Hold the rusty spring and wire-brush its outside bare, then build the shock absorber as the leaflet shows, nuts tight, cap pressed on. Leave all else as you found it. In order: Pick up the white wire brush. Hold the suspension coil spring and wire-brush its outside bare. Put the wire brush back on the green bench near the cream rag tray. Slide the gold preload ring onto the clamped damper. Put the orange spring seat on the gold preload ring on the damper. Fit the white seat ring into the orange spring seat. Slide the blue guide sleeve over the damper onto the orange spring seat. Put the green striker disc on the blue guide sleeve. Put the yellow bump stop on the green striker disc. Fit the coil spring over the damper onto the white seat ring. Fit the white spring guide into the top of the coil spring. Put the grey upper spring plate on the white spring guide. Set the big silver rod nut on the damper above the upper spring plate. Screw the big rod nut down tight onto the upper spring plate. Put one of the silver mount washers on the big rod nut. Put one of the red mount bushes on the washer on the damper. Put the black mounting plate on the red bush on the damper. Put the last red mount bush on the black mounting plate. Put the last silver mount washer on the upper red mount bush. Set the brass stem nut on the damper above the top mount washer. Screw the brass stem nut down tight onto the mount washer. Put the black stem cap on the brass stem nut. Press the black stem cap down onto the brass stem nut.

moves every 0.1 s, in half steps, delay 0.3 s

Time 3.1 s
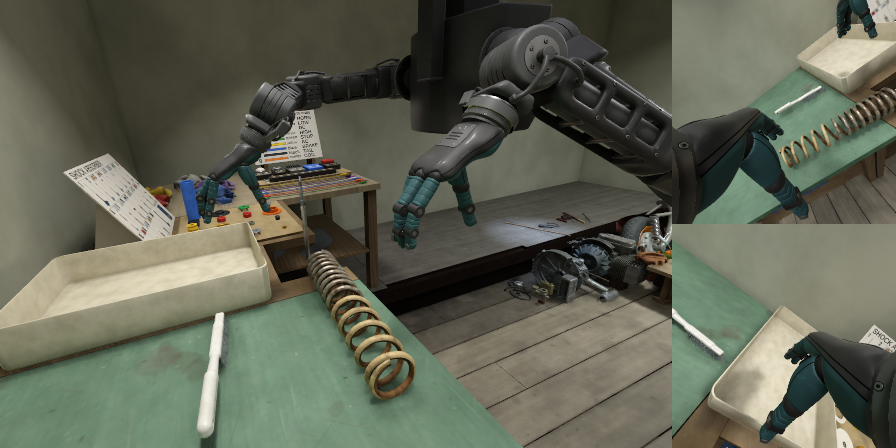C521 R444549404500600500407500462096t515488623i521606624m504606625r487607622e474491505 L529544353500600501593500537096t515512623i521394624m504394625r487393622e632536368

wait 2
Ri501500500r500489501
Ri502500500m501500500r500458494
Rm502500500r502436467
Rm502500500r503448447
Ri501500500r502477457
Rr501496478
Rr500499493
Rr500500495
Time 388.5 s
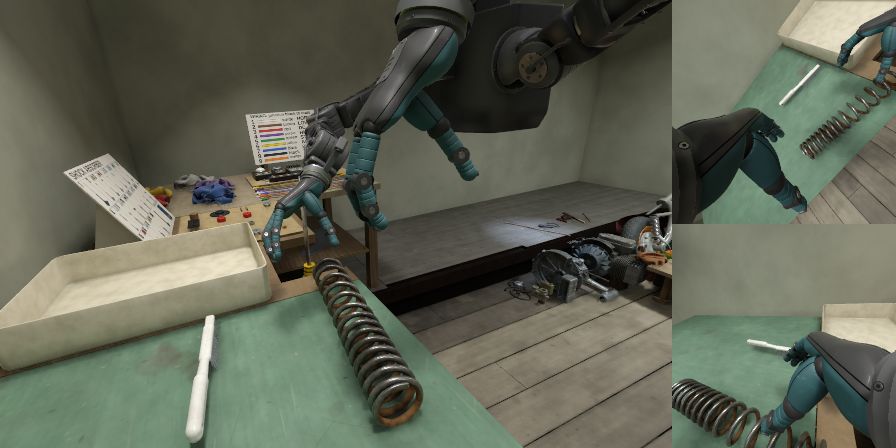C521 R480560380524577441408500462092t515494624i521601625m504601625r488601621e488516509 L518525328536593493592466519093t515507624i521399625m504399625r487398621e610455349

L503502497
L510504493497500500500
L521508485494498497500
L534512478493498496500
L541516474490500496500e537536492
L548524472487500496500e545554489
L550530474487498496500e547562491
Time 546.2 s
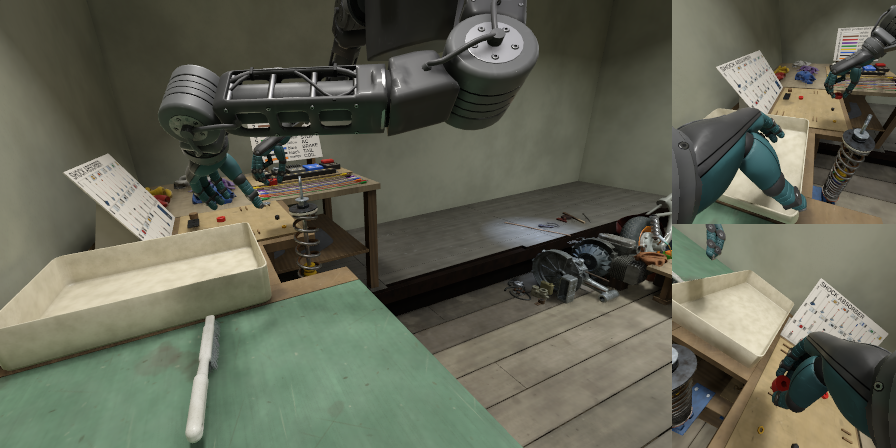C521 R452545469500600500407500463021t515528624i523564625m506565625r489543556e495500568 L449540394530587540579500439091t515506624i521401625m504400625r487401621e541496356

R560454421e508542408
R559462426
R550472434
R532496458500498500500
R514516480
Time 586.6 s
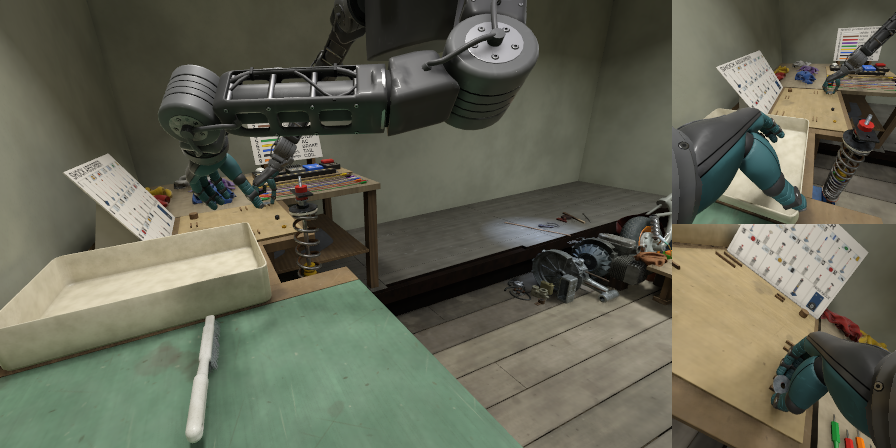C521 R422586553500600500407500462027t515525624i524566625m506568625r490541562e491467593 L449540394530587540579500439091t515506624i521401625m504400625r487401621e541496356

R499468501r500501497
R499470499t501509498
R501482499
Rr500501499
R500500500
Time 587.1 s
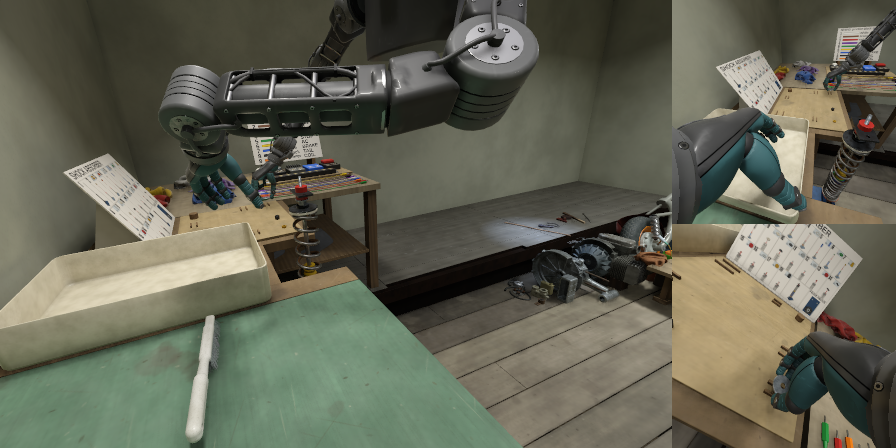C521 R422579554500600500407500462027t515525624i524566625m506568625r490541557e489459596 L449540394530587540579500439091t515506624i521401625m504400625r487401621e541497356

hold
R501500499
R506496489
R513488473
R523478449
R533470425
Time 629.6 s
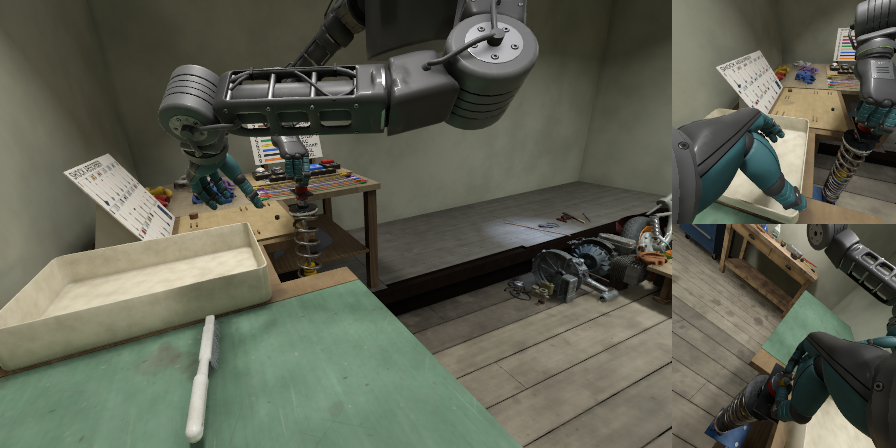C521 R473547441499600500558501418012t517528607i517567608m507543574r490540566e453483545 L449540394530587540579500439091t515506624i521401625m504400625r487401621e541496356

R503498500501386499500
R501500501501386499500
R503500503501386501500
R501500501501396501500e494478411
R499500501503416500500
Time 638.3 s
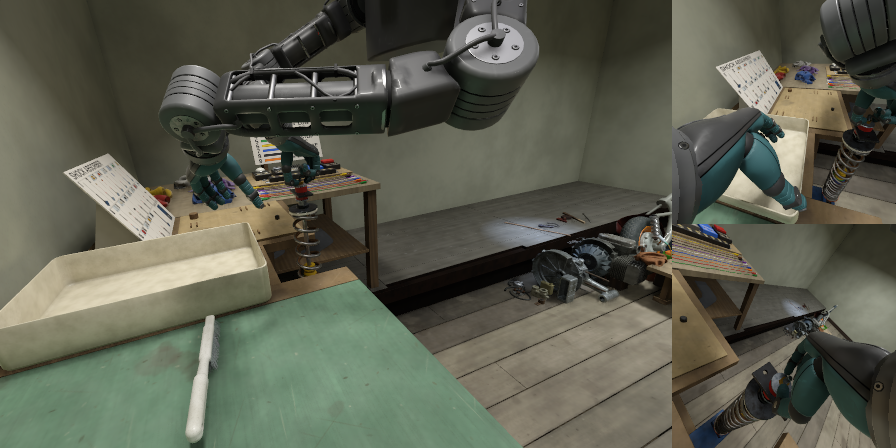C521 R474547442500600500569500573007t518532605i518564608m506543572r490540564e446476505 L450540394530587540579500439091t515506624i521401625m504400625r487401621e541497356

Rm500500497r500500497
Rm500500497r500501497
Rm500500497r500501497
Rm500500497
Rr500501498
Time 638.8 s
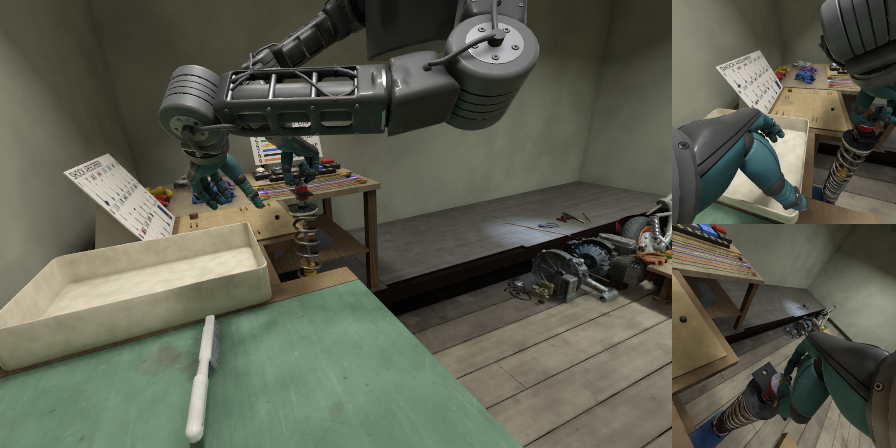C521 R474547442500600500569500573007t518532606i518564608m506543568r490540560e446476505 L450540394530587540579500439091t515506624i521401625m504400625r487401621e541497356

Rm500501498
Rr500501499
Rm500501499r500501500
hold
hold
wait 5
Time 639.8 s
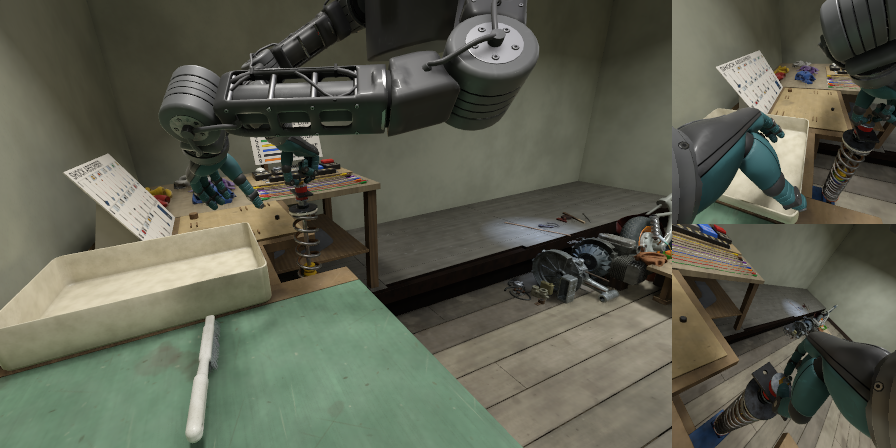C521 R474547442500600500569500573007t518532606i517564608m506545563r490543556e446476505 L450540394530587540579500439091t515506624i521401625m504400625r487401621e541497356

hold
hold
hold
hold
hold
hold
hold
Ri502488494
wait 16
R496500499500510500500
R497500497500534500500
R497500497499562501500t500507498
R496500496499590501500
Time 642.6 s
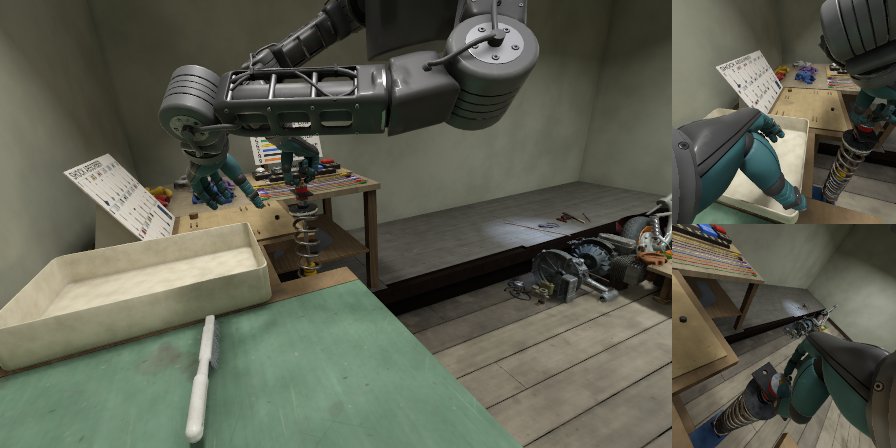C521 R474547442500600500569500573007t518532606i517564608m506545563r490543556e446476505 L450540394530587540579500439091t515506624i521401625m504400625r487401621e541497356

R496500496500606500500e502516588
R496500496500614500500t501507497
R496500499500616500500
R494502500500614500500t502508496
R494500503499612501500i502491495e520500598
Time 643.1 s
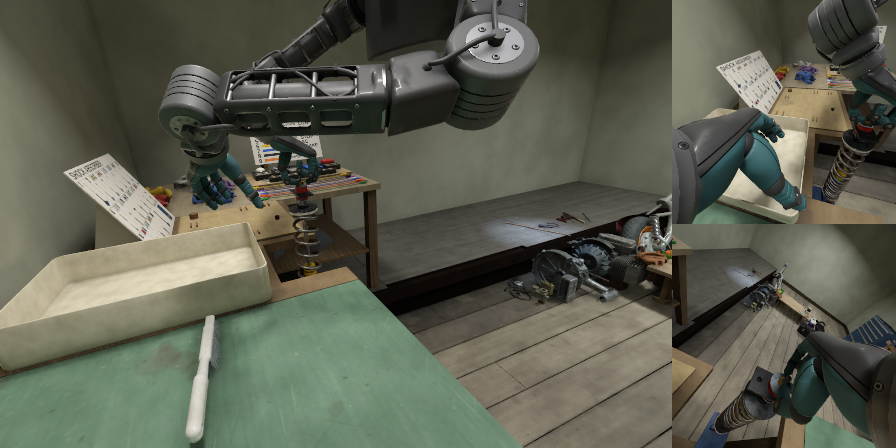C521 R474547441500600500600500508007t516531606i518563608m506545563r490543556e447480524 L450540394530587540579500439091t515506624i521401625m504400625r487401621e541496356

R496500504499604501500
R499500504499598499500
R501500504499594499500t504507497
R503500506497592500500
R506500506499594501500
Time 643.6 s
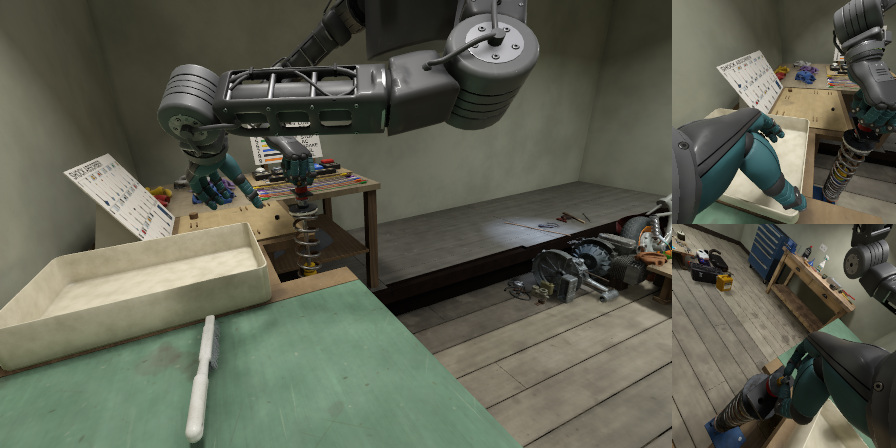C521 R472547440499600501560501420007t515532606i518562608m506545563r490543556e453482547 L449540394530587540579500439091t515506624i521401625m504400625r487401621e541497356

R507500504500598500500
R507500501499604499500
R508500500497610500500
R508500500499614501500i501491496
R506498497500614503500t503508496i501493497
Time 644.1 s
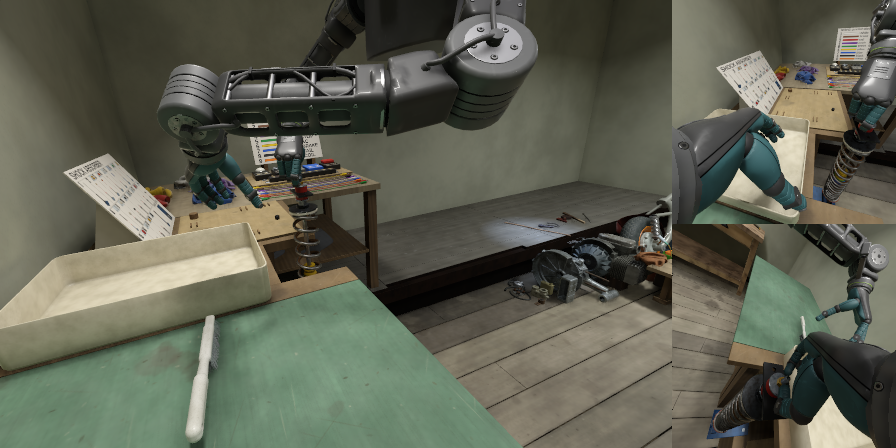C521 R471547441500600501477501403007t516532606i518562608m506545563r490543556e468494555 L449540394530587540579500439091t515506624i521401625m504400625r487401621e541496356

R501496496500616503500t502509496i501494498
R501496499500616503500e587556403
R501498499500608503500i501494498
R501498499500590503500i501493497
R501498499501566501500
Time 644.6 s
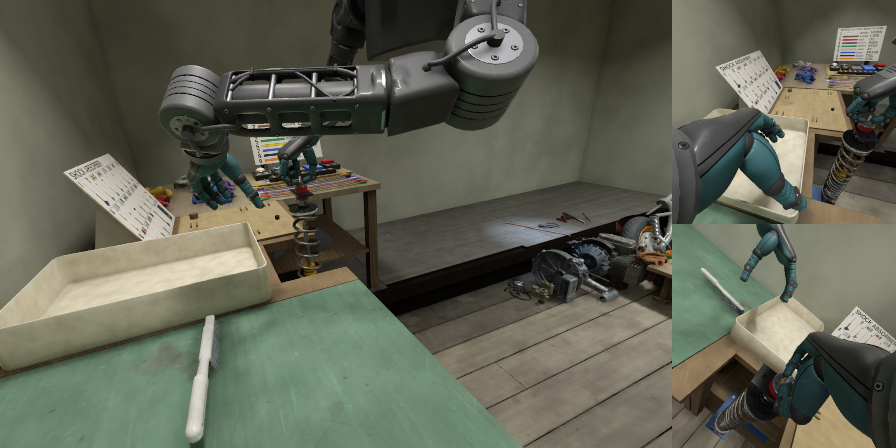C521 R472547442501600500404501472003t517533606i519557606m506545563r490543556e493513538 L450540394531587540579500439091t515506624i521401625m504400625r487401621e541496356

R500500497500534500500
R499500499
Rt501507497i502491495
hold
Rt500504498i501494497
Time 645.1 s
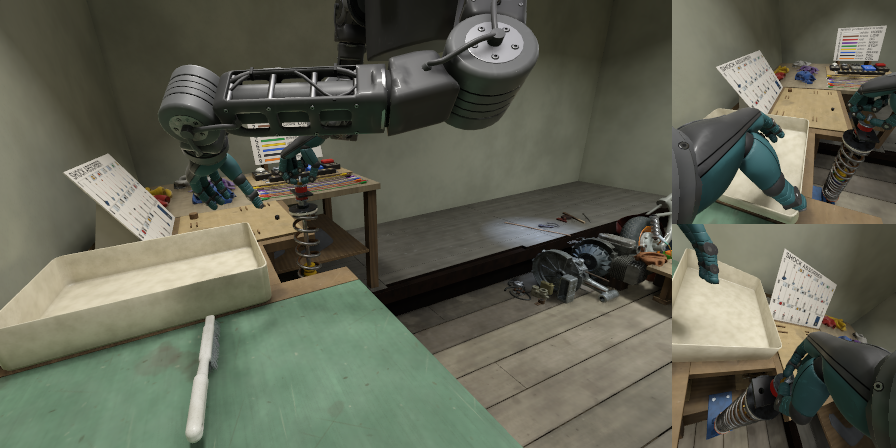C521 R472547443500600500405500530002t517534606i518558607m506545563r490543556e504517524 L449540394530587540579500439091t515506624i521401625m504400625r487401621e541496356

Rt500501499i500499499
Rt500498500i499502500
Rt500496500i499504500
Rt500493500i499508500m500500501r500500501
Rt500493501m500499505r500498505
Rt500497500m500498507r500499505
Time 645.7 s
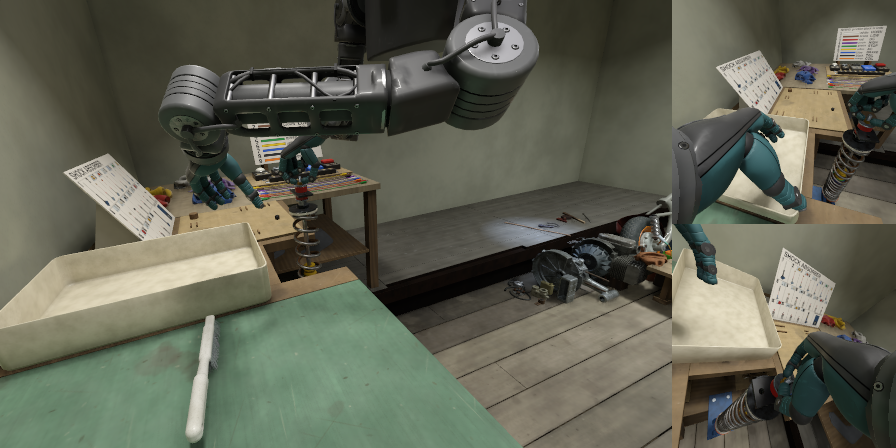C521 R472547442500600500405500530003t517533606i518559607m506545563r490543556e504517524 L450540394530587540579500439091t515506624i521401625m504400625r487401621e541496356

Rt501500500m500499507r500499505
Rt501501500m500500506r500499505
Rm500501504r500499504
R500500500500494500500r500499503
R500500497500470500500m500500502e473496527
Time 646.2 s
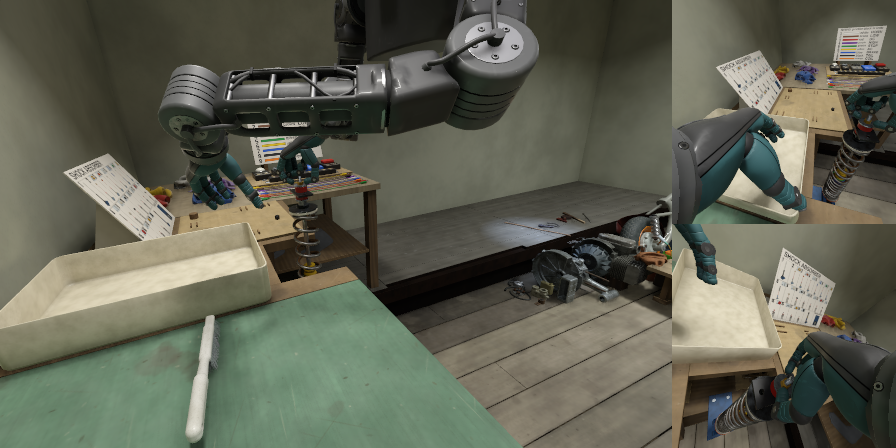C521 R472547442500600500405500530012t517527606i517566607m506543570r490541562e504517524 L449540394530587540579500439091t515506624i521401625m504400625r487401621e541496356

R499500499500442500500m500500501r500500501
R497502500500414500500
R499502499500396500500m500500501e423460593
R500500497501388499500
R500500497501388499500
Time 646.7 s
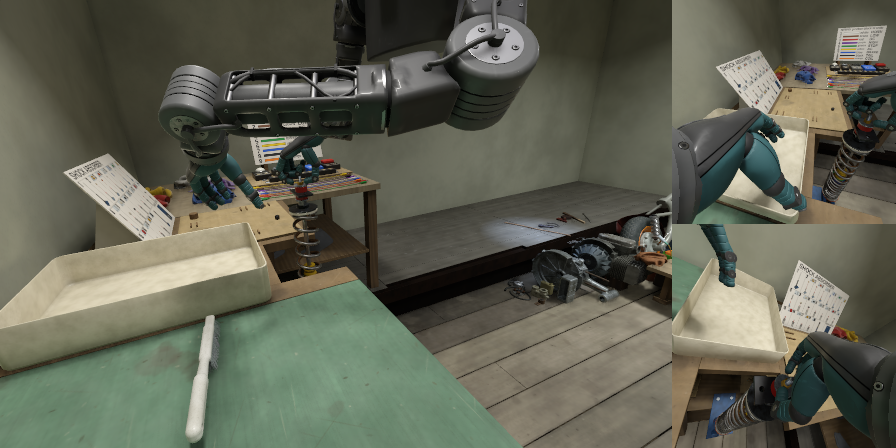C521 R472547442500600500400500500012t517527606i517567607m506543574r490540566e495515535 L449540394530587540579500439091t515506624i521401625m504400625r487401621e541497356

R501500496499388499500e412426567
R501502499499390499500
R499500499499394499500
R500500497500398497500
R500500497500402497500
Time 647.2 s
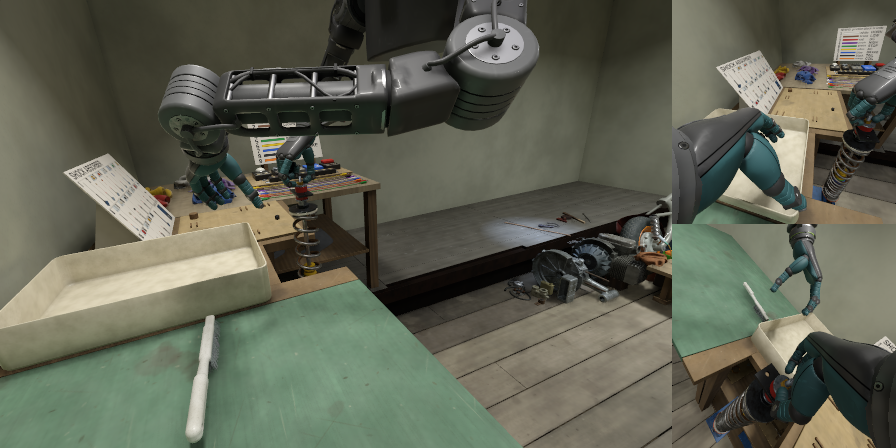C521 R472547441499600501449500414012t517527606i517567607m506543574r490540566e472498554 L450540394530587540579500439091t515506624i521401625m504400625r487401621e542496356

R499500499500408497500
R500500500500410497500
R501500499500408497500
R501500499500404497500
R504500499501396499500
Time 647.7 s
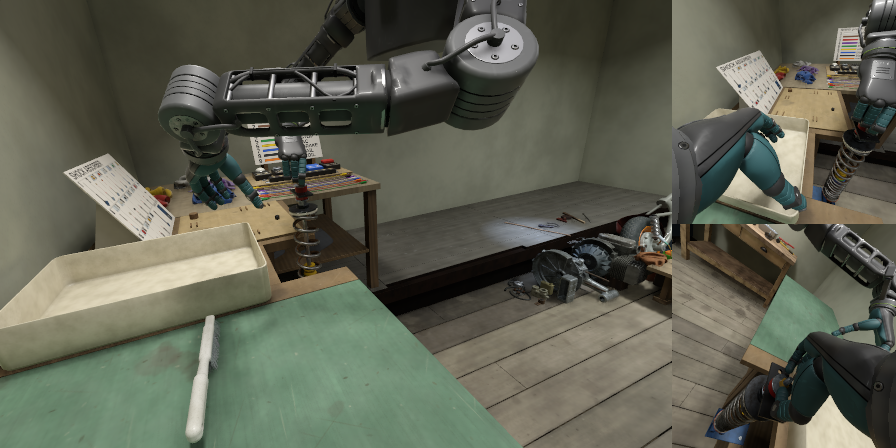C521 R472547441499600500537501407012t518527606i517567607m506543574r490540566e453482549 L449540394530587540579500439091t515506624i521401625m504400625r487401621e541496356

R506500500501390499500
R503500500501388499500
R501498501501388499500
R500500503501386501500
R500500503501390501500e495478404
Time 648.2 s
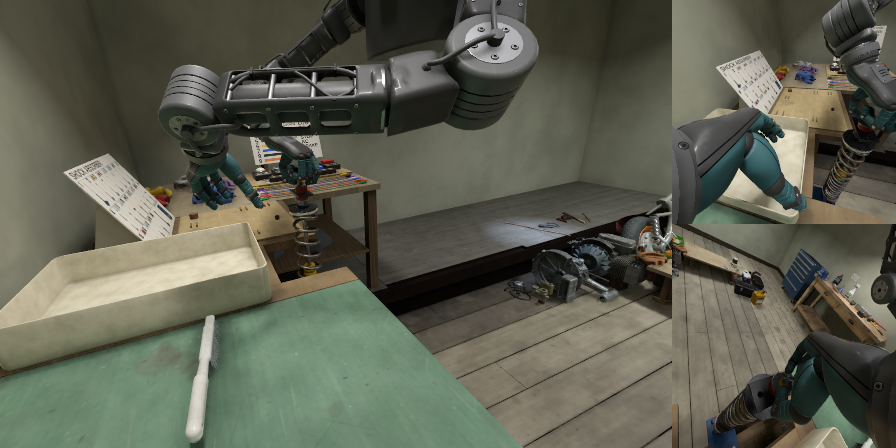C521 R473547441500600499597500477012t518527606i517567607m506543574r490540566e446479527 L449540394530587540579500439091t515506624i521401625m504400625r487401621e541496356

R500500503503410500500
R499500501503434500500t500505500i500496500
R501500501501466501500
R500500500i500498500
Ri500501500
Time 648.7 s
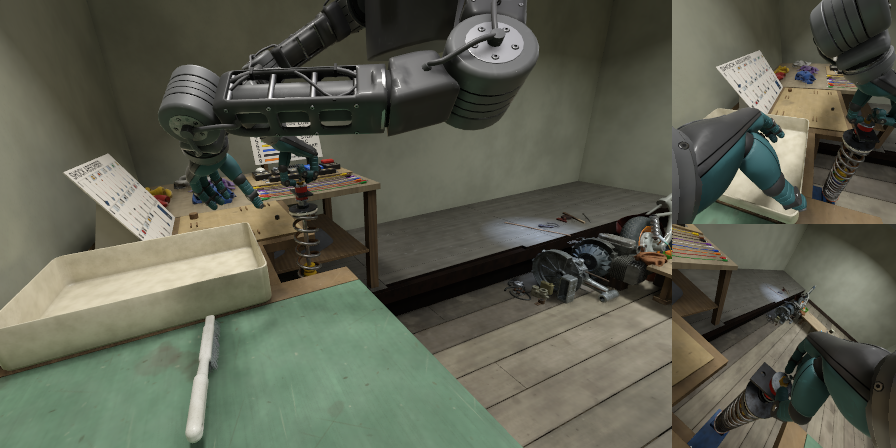C521 R473547442500600500576500565012t518527606i517567607m506543574r490540566e446475506 L449540394530587540579500439091t515506624i521401625m504400625r487401621e541496356

R499500499500500500500t500498499i500498499
Rt500501498i501493497m500500497r500500498
Rt501505497i502490496r500500497
Rt501507497i502490495m500500497r500500497
Rt501507498i502490496m500500497r500500497
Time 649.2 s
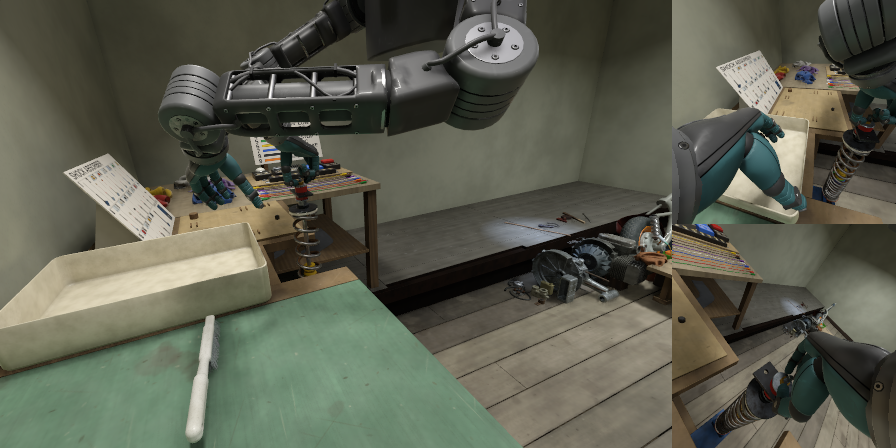C521 R473547442500600500570500572008t517532606i517566608m506543575r490540566e446475505 L449540394530587540579500439091t515506624i521401625m504400625r487401621e541496356

Rm500500497r500500497
Rm500500497r500500497
Rm500500497r500500497
Rm500500497r500501497
Rm500500497r500501497
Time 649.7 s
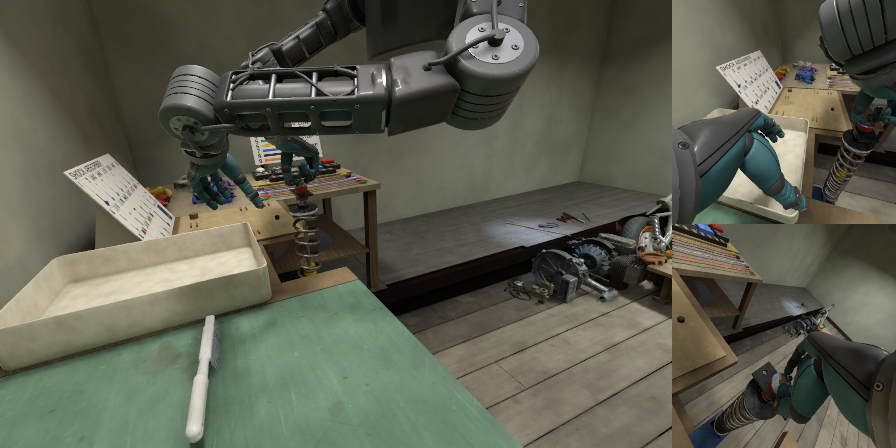C521 R474547442500600500570500572007t518532605i518565608m506543569r490540561e446475505 L450540394530587540579500439091t515506624i521401625m504400625r487401621e541496356

Rm500500497
Rr500501498
Rm500501498r500501499
Ri502489495r500501499
Rm500501499r500501500
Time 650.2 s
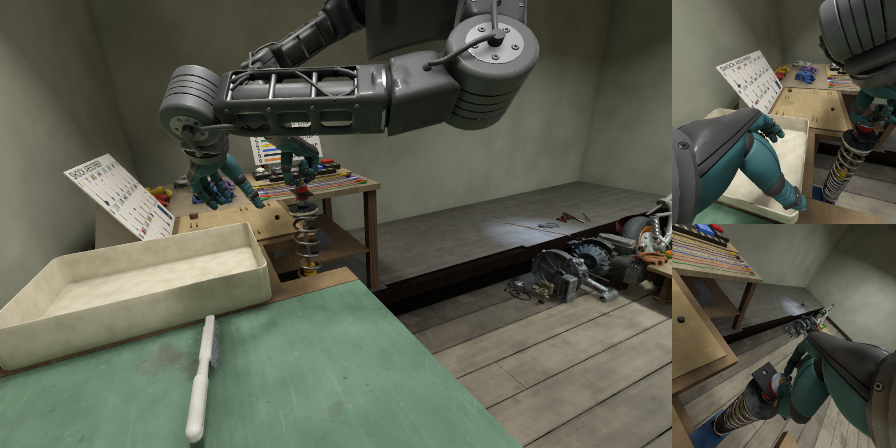C521 R474547442500600500570500572006t518532606i518565608m506544564r490542557e446475505 L450540394530587540579500439091t515506624i521401625m504400625r487401621e541496356

Rm500501499
hold
hold
hold
hold
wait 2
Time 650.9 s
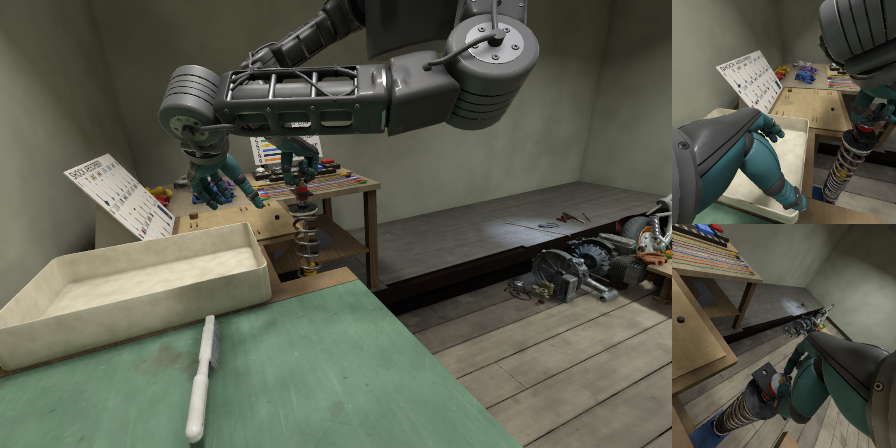C521 R474547442500600500570500572007t518532606i518564608m506545562r490543556e446475505 L450540394530587540579500439091t515506624i521401625m504400625r487401621e541496356

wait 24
R496500499500506500500
R496500499500526500500
R497502497499554501500
R497502497499582501500e496512562
R497502497500600500500
R497502497500608500500
R497502497500610500500
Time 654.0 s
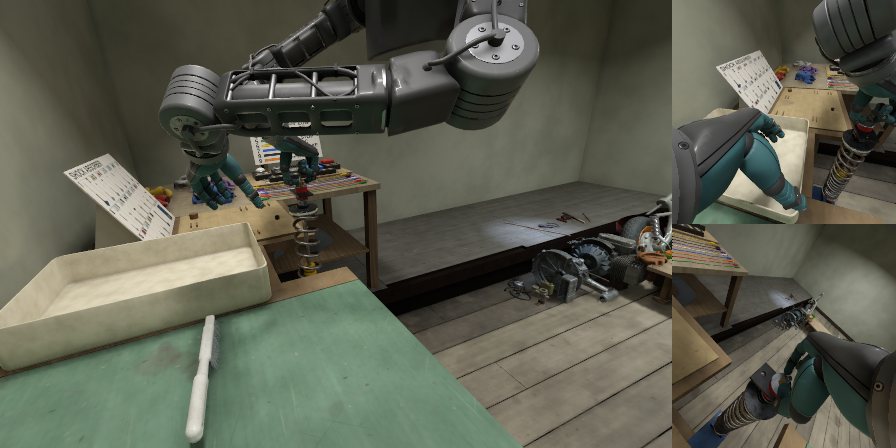C521 R474547442500600500587500550007t518532606i518564608m506545562r490543556e445477513 L449540394530587540579500439091t515506624i521401625m504400625r487401621e541496356

R496502499500610500500t501507497e514508601
R496502499497610500500i501490495
R497502500497608500500
R500500500499606499500e544526583
R500500500499602499500i502491495e567550571
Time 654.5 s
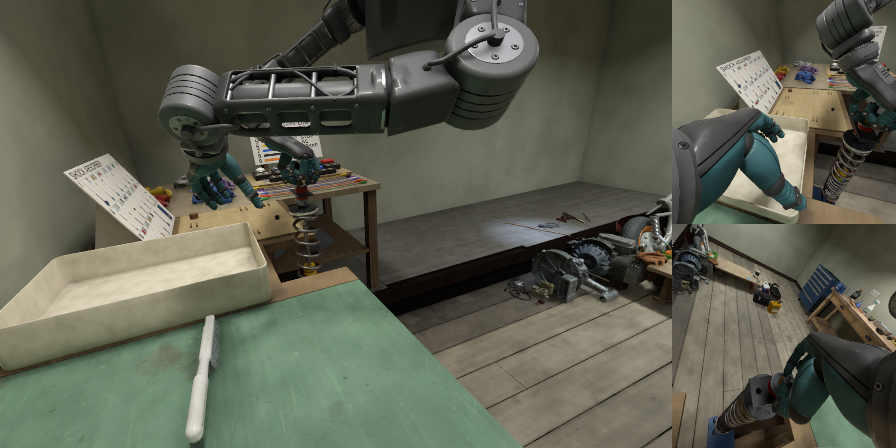C521 R473547441499600501589501455008t518532606i518564608m506545562r490543556e448480538 L449540394530587540579500439091t515506624i521401625m504400625r487401621e541496356

R500502500499598501500
R500502500499598501500e572552539
R503500500497598500500
R503500500499602501500
R503500500499606501500
